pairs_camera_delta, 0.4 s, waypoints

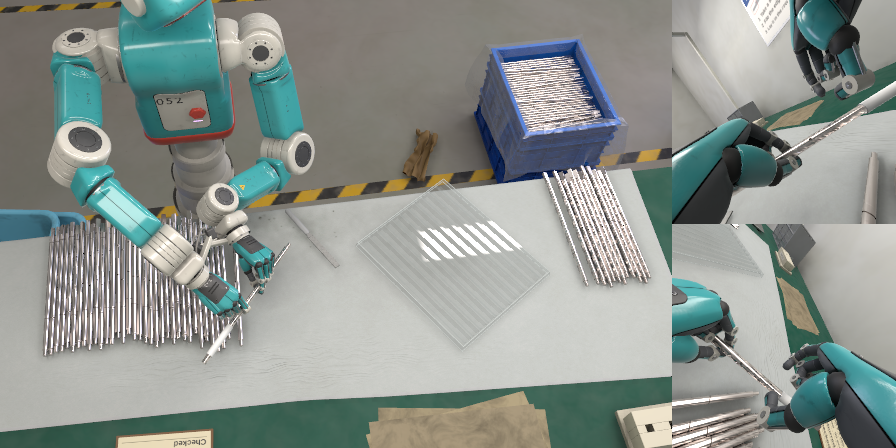R -169 133 1193, 11 45 89, 82 47 -34, 16, tips 11 13 72, 11 49 73, 4 29 49, -6 26 44, -14 26 39. L -132 112 1243, 14 94 31, -76 -10 64, 0, tips 10 -27 82, 11 -36 82, 4 -30 43, -7 -27 38, -15 -27 34. Camera 1181, 2 -53 -84

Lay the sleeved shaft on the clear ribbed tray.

R: position x=-49 y=+10 z=-42 rotation rx=-1.5 ry=+15.6 rz=+1.0 grip=+1 thumb thumb_x=+0 thumb_y=+0 thumb_z=+0 index index_x=+0 index_y=+0 index_z=-1 middle middle_x=+0 middle_y=+0 middle_z=-1 little little_x=+0 little_y=+0 little_z=+0 | L: position x=+29 y=-11 z=+7 rotation rx=+0.0 ry=-4.0 rz=-4.5 thumb thumb_x=+2 thumb_y=-9 thumb_z=-3 index index_x=+1 index_y=+6 index_z=-3 middle middle_x=+0 middle_y=+0 middle_z=+0 ring ring_x=+0 ring_y=+0 ring_z=+1 little little_x=+0 little_y=+0 little_z=+0
